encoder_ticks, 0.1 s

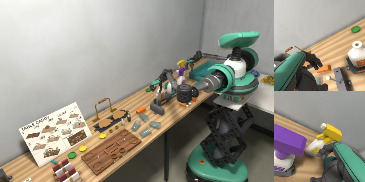R joints 55 49 -53 114 35 -92 69, 517 -201 202, 0 0 -100, 94 -33 0, 55, tips 14 11 124, 23 82 126, 6 82 125, -10 40 66, -21 39 60. L joints 100 84 -100 121 58 -66 60, 472 344 229, 0 -1 -100, -97 -26 0, 45, tips 15 -17 125, 24 -77 125, 7 -77 125, -10 -40 66, -21 -39 59. Torso joints 317. Base. Camera -483 1370 1100, 65 -55 -52, -68 -73 -7
2678,2601,1440,3340,2441,998,2828,55,14,11,124,23,82,126,6,82,125,-10,40,66,-21,39,60,3190,2998,909,3423,2708,1302,2732,45,15,-17,125,24,-77,125,7,-77,125,-10,-40,66,-21,-39,59,317,0,0,2048

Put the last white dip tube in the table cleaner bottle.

2678,2600,1440,3340,2441,998,2828,56,15,11,124,23,82,126,6,82,125,-10,40,66,-21,39,60,3165,2996,897,3422,2676,1332,2748,33,15,-25,124,24,-73,125,7,-72,125,-10,-41,65,-21,-39,59,317,0,0,2048
